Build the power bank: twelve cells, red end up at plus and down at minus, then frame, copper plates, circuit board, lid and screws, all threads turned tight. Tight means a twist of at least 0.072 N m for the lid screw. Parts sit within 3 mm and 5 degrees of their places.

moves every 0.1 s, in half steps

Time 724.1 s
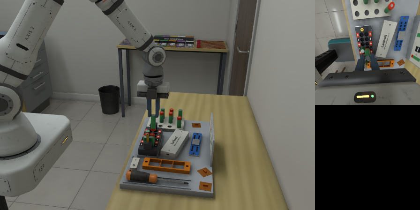C526 R496626481500600500599500486017e437500454

R499552491
R499532496
R501514498
R500504500
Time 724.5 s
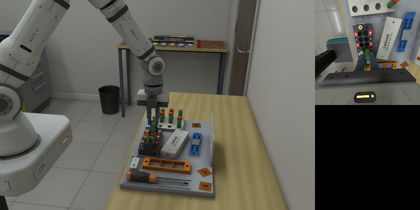C526 R496632480500600500599500486017e442503455

hold
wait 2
R501502503
R501506503
R501512503
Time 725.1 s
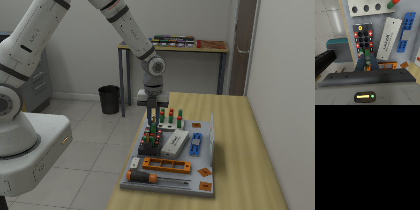C526 R497633480500600500599500486017e442503456

R500516500
R500522500
R500528500
R500524500
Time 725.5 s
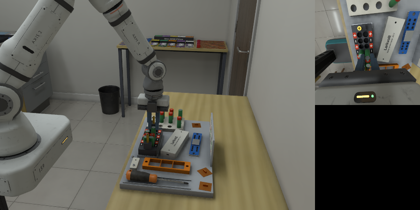C526 R497637480500600500599500486017e445505457

R500516500500500500511
hold
hold
hold
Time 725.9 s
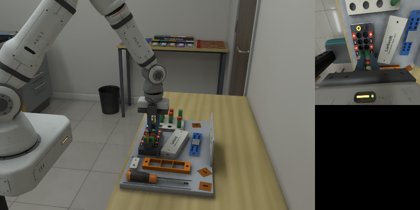C526 R497639480500600500599500486017e446507457

hold
hold
hold
hold
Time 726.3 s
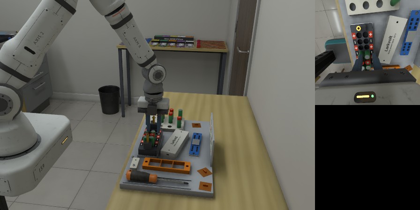C526 R497639480500600500599500486028e446507457

hold
hold
hold
R501486503
R506472508
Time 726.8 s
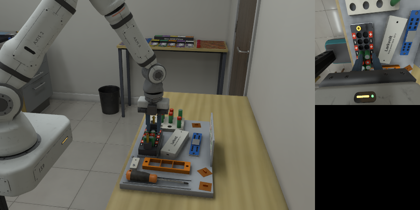C526 R497638481500600500599500486028e446506457

R525472533
R548482560
R563496577500500500500
R566504582
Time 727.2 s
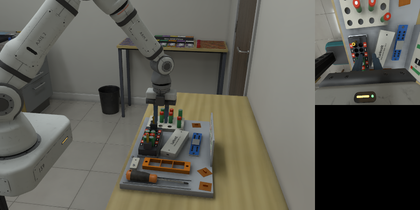C526 R506634491500600500599500486028e448509462

R566508582
R566510582
R559512572
R546510559
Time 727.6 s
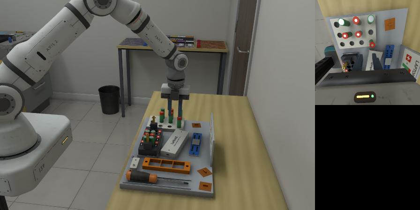C526 R519636508500600500599500486028e456521471

R528514536
R513516517
R504512506
hold
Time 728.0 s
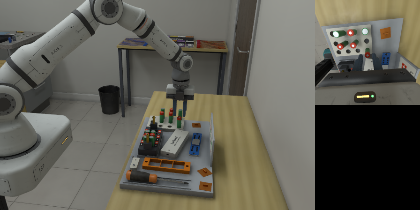C526 R523639513500600500599500486028e459527474

hold
hold
hold
R500506500
R499512502
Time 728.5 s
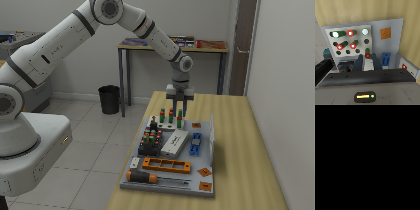C526 R523640513500600500599500486028e459527474

R499514502
R499512502
hold
R500502500
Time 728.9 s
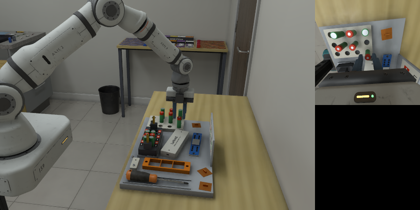C526 R523642513500600500599500486028e460528474

R500500500500500500486
hold
hold
hold
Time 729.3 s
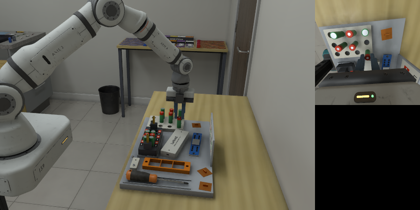C526 R523642513500600500599500486017e460529474

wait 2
R500496500500500500496
R501482498
R496466494
R474452477
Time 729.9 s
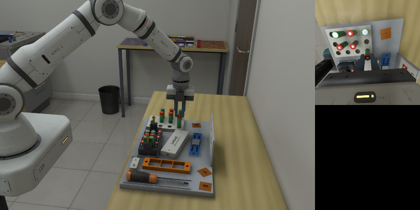C526 R523639513500600500599500486017e459526474

R449446456
R429456439
R420472430
R415482424
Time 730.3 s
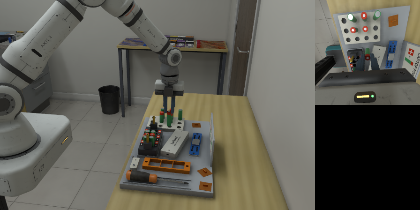C526 R510630502500600500599500486017e448512466

R415484424
R425492434
R439504449
R464516469
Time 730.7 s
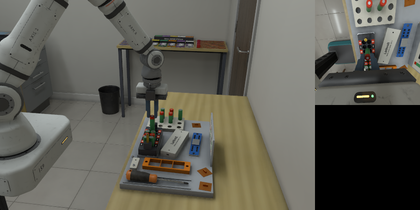C526 R494629488500600500599500486017e439502458

R485522487
R497516497
hold
hold
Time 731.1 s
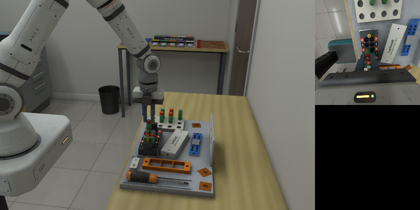C526 R492632486500600500599500486017e440502458

hold
hold
R500500500498500499500
R498502499
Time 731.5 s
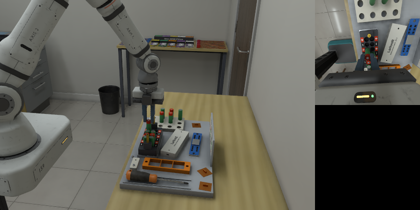C526 R492632486500600499599500486017e440502458

R498504499497500501500
R500506500497500501500
R500512500497500501500
R500518500
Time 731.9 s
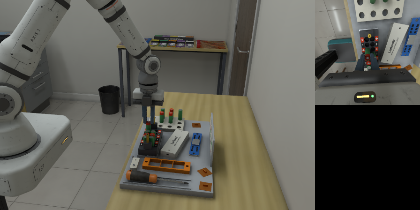C526 R492634486499600498599500486017e441503459

R500526500
R500532500
R500528500
R498518499500500500511
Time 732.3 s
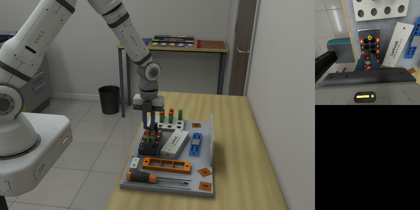C526 R492640486499600498599501486017e444506461

hold
R500502500
hold
R500500500
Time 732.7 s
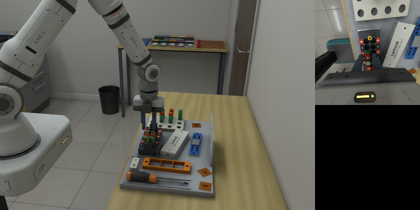C526 R492641486499600498599501486028e445507462

hold
hold
hold
hold
R501484503
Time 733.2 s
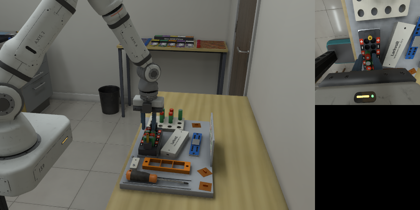C526 R492641486499600498599501486028e445507462

R503470509
R512462535
R519468565
R528484589503500499500
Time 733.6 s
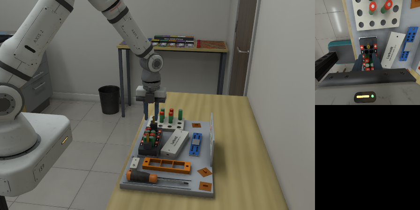C526 R495633496499600498599500486028e442506463

R531502598
R534512602
R533514601
R528512589503500499500
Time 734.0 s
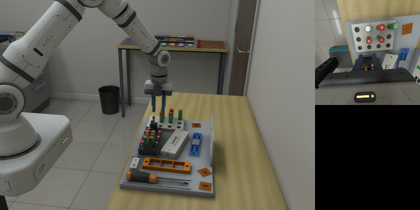C526 R502636517500600499599500486028e446514474

R523512573
R515516545
R508518521
R503512505
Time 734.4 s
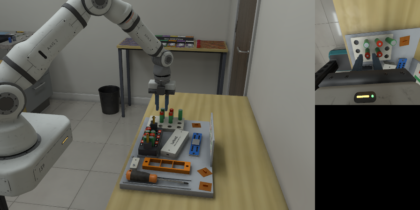C526 R505639525500600499599500486028e449521480

hold
hold
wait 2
R498506499
R499512497
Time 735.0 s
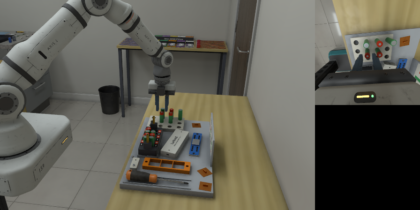C526 R505639525500600500599500486028e449522480

R499514497
R501512498
hold
hold
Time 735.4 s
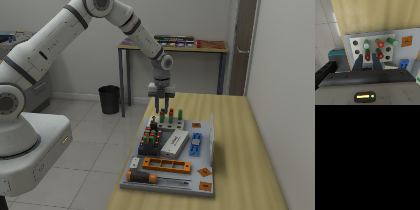C526 R505642525500600500599500486028e450523481

R500500500500500500486
hold
hold
hold
hold
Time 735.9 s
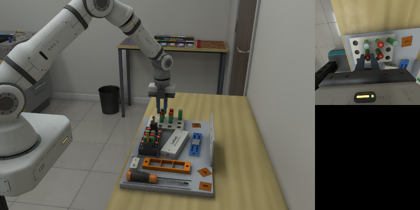C526 R505642525500600500599500486017e450523481

hold
R498496499
R498484499500500500496
R498468499
R498442493
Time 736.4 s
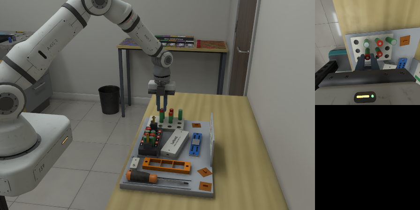C526 R505638524500600500599500486017e449521480

R497422482
R494414460
R489420442
R485438424
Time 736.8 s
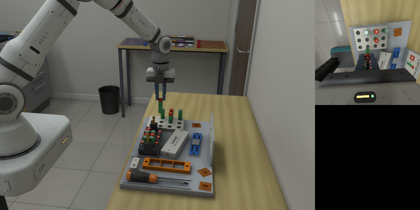C526 R503621515500600500599500486017e443510472

R483456410
R483476402
R483492402
R483520408
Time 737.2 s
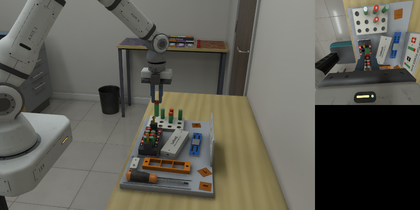C526 R499617495500600500599500486017e437501460

R485544422500500500500
R489560448
R494562473
R497548491
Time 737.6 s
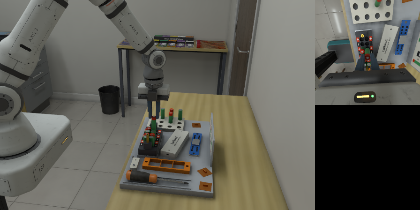C526 R497629485500600500599500486017e440502457

R499530497
R500512500
hold
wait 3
R502502501
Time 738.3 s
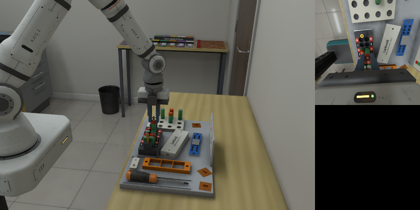C526 R497632485500600500599500486017e442504458

R502508501
R502514501
R500516500
R500520500
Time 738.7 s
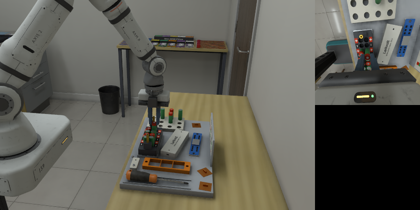C526 R497634485500600500599500485017e444505459

R500526500
R500524500
R500516500500500500511
R500506500
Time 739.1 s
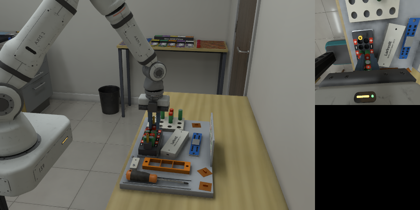C526 R497639485500600500599500485017e446507460

hold
hold
hold
hold
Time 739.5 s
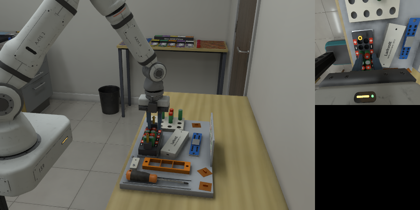C526 R497639485500600500599500485028e446507460

hold
R499486502
R501470509
R505460535
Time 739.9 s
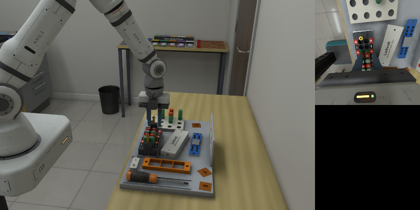C526 R497635487500600500599500485028e445506460

R511462564
R513482588
R517500598
R517508602
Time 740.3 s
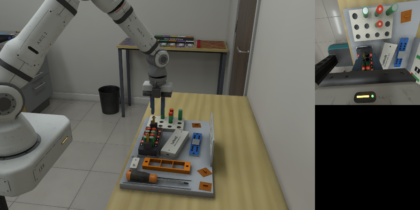C526 R501632505500600500599500485028e444509467

R517508604
R517508604
R518510600
R514516587
